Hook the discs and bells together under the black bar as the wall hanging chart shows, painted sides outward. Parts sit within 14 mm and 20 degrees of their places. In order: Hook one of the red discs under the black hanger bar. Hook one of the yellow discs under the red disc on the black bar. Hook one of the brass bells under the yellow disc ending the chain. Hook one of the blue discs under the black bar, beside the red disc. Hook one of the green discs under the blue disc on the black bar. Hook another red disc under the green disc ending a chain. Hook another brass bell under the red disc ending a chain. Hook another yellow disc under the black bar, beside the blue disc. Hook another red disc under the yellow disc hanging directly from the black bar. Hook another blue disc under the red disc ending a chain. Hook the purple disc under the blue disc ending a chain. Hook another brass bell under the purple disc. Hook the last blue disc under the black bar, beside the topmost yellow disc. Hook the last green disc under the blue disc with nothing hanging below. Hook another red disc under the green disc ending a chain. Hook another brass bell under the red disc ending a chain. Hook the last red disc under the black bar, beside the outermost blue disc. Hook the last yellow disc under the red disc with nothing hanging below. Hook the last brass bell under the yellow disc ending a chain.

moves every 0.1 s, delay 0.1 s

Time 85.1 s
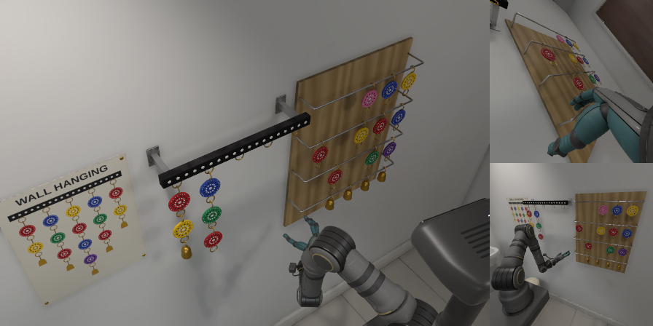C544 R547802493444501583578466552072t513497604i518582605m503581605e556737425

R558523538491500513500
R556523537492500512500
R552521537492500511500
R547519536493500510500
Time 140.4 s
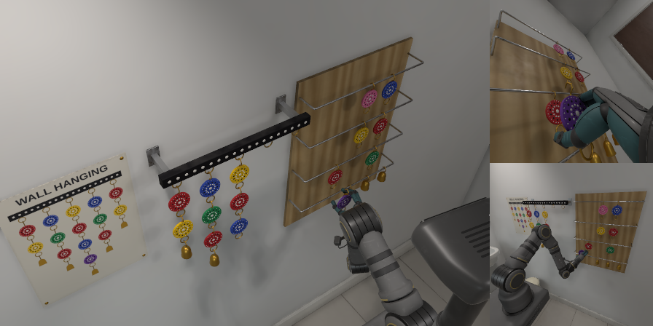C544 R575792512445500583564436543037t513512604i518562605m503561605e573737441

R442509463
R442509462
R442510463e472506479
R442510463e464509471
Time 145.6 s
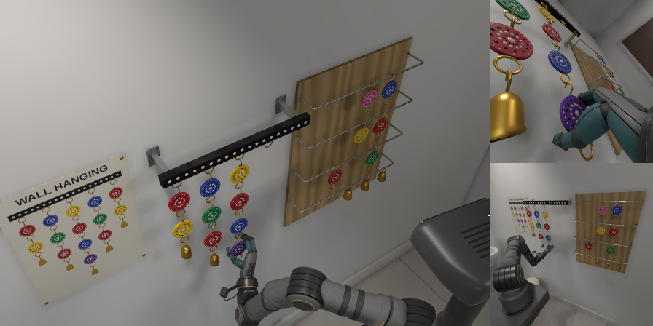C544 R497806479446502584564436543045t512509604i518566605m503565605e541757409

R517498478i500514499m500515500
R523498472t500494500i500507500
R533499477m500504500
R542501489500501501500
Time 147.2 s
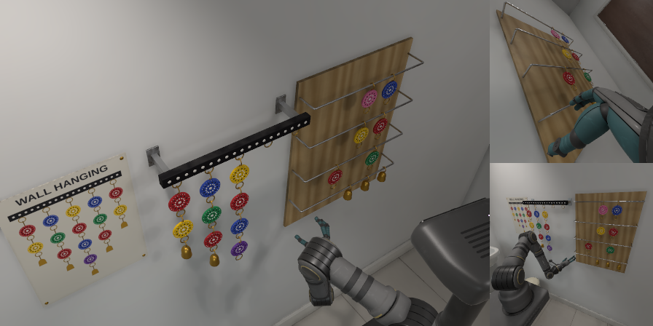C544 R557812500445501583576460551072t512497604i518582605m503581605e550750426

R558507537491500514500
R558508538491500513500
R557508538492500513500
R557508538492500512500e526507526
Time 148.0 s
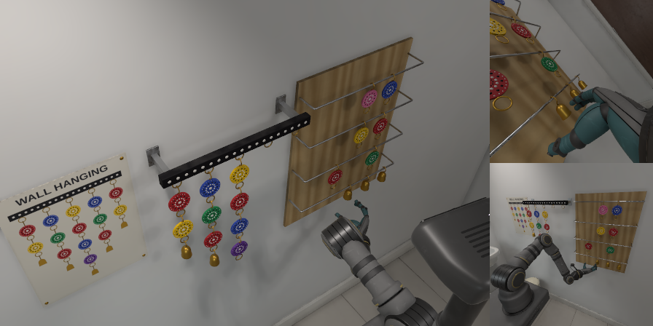C544 R593817526444500583583493556072t512497604i518582605m503581605e567754445

R520503521
R513502515498501502500
R508501508
hold
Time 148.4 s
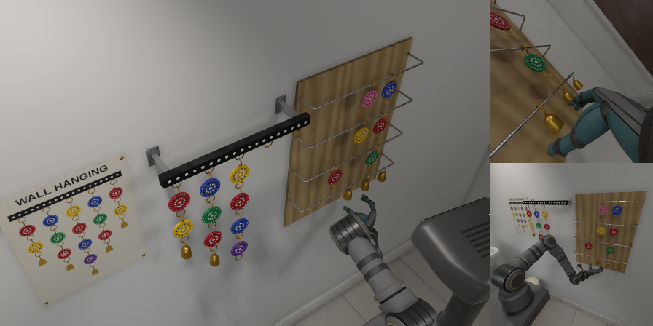C544 R599818533444500583583500556072t512497604i518582605m503581605e573755450

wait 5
R499500500
hold
hold
R496500505t500506500i500495500m500494500
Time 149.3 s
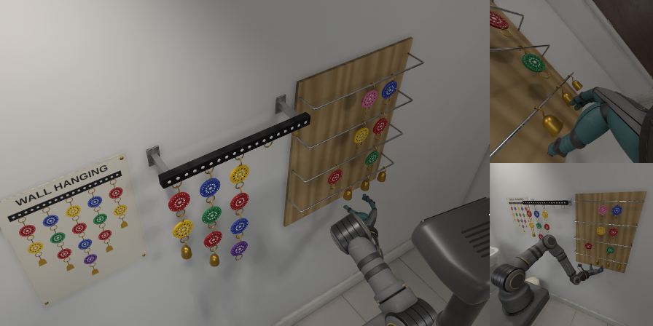C544 R599818533445500583583500555072t512497604i518582605m503581605e573755450

R493500510t500512500i500489500m500488500
R490500515t500512500i500489500m500487500
R489499517t500505500i500491500m500495500
R490499515t500504500i500496500m500496500
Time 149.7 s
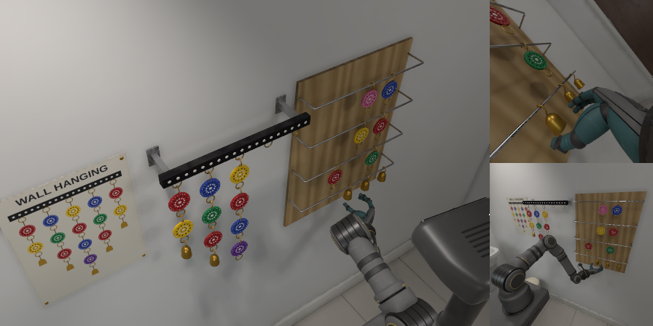C544 R597818536445500583583500555051t512507605i518571606m503570605e573756450

R492499511i500499500m500499500
R495500506t500504500i500499500m500498500
R498500503t500499500m500500501
Rt500503500i500497500m500498500
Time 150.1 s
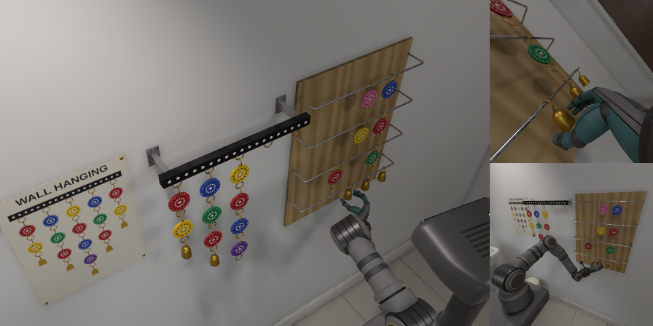C544 R594818540445500583583500555046t512510605i518569606m503568605e573756450

Rt500501500i500499500m500499500
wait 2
Rt500505500i500494500m500494500
R501499500t500511500i500488500m500489500
Rt500512500i500488500m500488500
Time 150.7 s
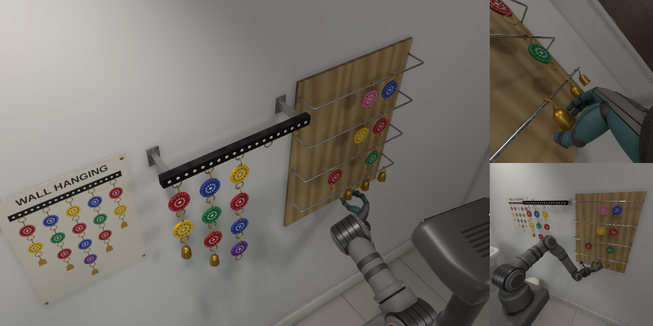C544 R594818540445500583583500555035t513515605i518562606m503562605e573756450

R501498500t500511500i500493500m500489500
R501495500t500499500i500496500m500499500e497498498
R502492499t500503499i500496499m500500499
R505491493
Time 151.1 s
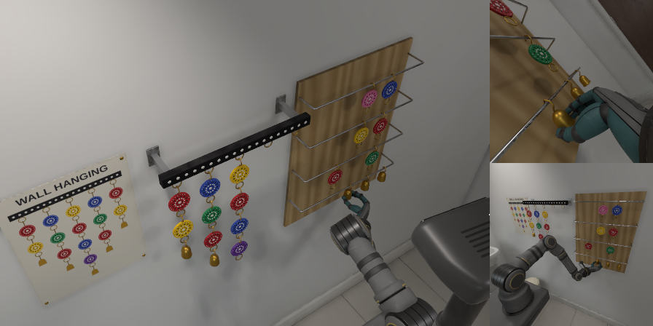C544 R595817540445500583583500555026t512518605i518556606m503557606e573756450

R508492486t501508498i500495499m500497499
R511495476
R508499468
R491503461
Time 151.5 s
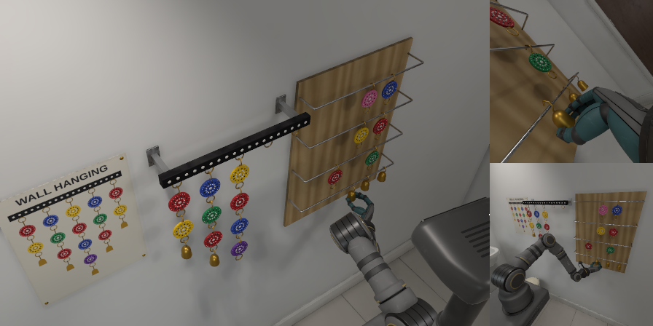C544 R598815535445500583583500555025t512519604i518555606m503557605e572753449

R470505458e479492484
R452506459e473492479
R444508460e471493476
R440508460
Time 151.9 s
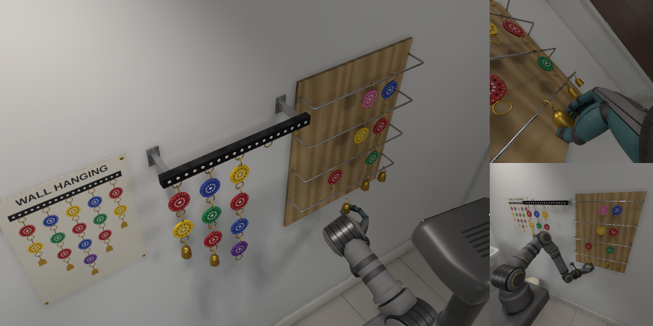C544 R586817519445500583583500555025t513519604i518555606m503557605e565749442

R440508460
R439508460
R440508461
R440509461500499500500
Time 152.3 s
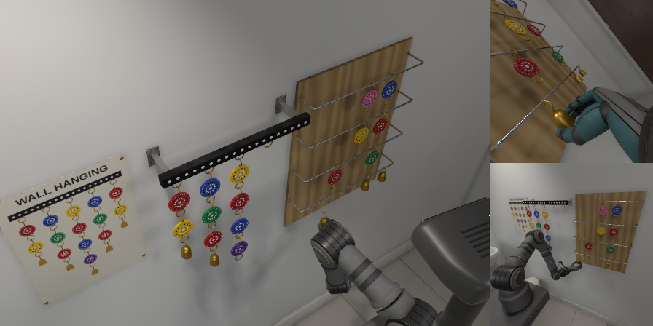C544 R566819506445500583583500555025t513519604i518555606m503557605e557747434

R440508461
R440508461
R440507461
R440508461
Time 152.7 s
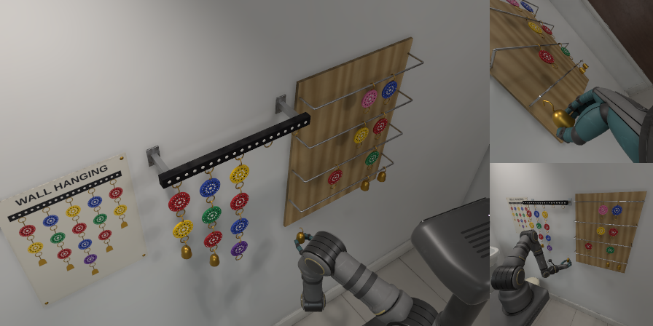C544 R546822492444500583583500556025t513519604i518555606m503557605e551748427

R440508461
R440508461e483513476
R441508462e484515477
R444507464e485516477
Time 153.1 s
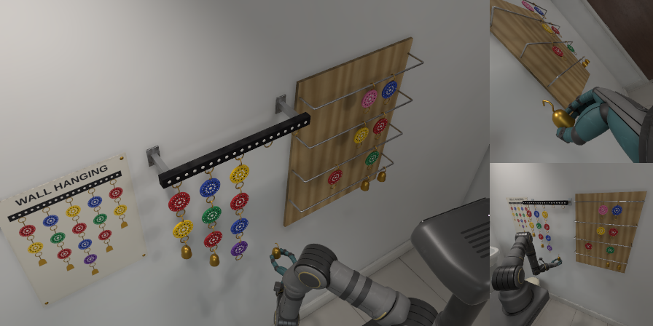C544 R528825480444500583583500556025t513519604i518555606m503557605e547750421

R448506468
R455505473
R463504479
R473502485
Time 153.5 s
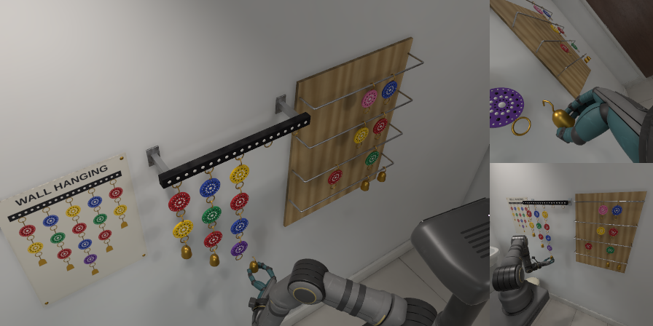C544 R511827469445500583583500555025t513519604i518555606m503557605e543756414

R482501490
R490501495
hold
hold
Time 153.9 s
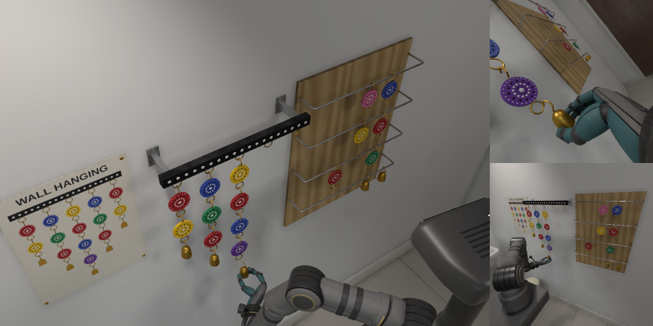C544 R505827466444500583583500556025t513519604i518555606m503557605e541759411

hold
R501499500
hold
R500499503
R498498509500501500500
R496497514
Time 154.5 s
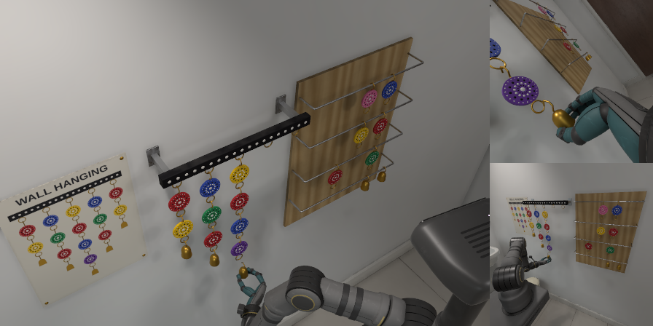C544 R504827467444500583583500556025t513519604i518555606m503557605e541759412

R494497517
R493500516
R494504513
R496507508
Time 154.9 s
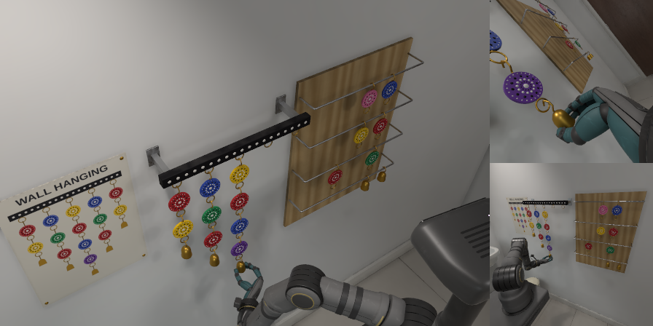C544 R502827471445500584584500555025t513519604i518555606m503557605e542760413

R499508504
R500506501
R501504500
hold
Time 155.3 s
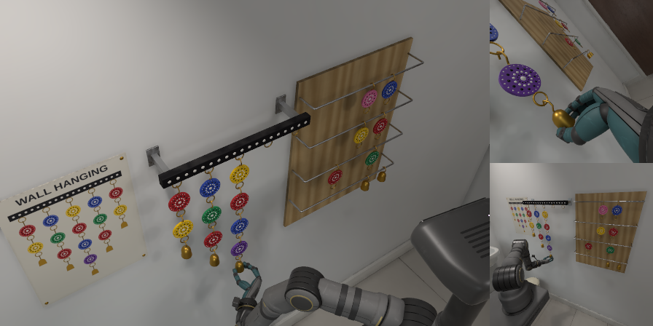C544 R501830472445500584583500555025t513519604i518555606m503557605e541764413

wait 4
R501499501
hold
hold
R501500501t500503500i499497500m500498500
Rt499500500i500499500m500499500
R501501501t500499500i500501500m500501500
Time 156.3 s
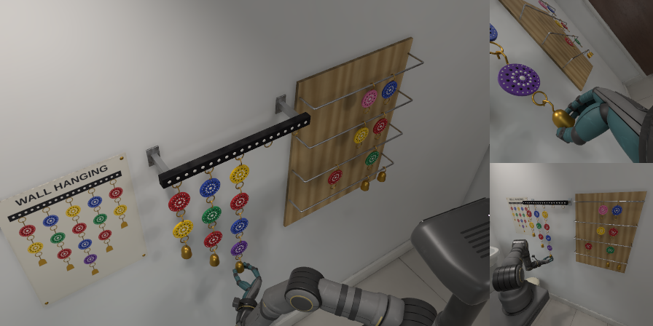C544 R501830472445500583583500555025t513519604i518556606m503557606e541764413

R502500500t500499500i500502500m500502500
R506500494t501498500i500503500m500503500
R512497489t500497500i500503500m500504500
R522490489t500492500i500511499m500509500
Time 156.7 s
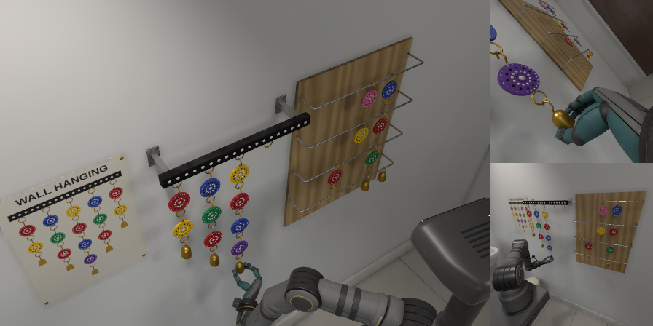C544 R502830472445500583583500555029t512517605i518557606m503558606e541764413

R531481494t500488500i500515499m500513500
R539470506t500484500i500518499m500516500
R544461518t500485500i500516500m500515500
R546456527t500491500
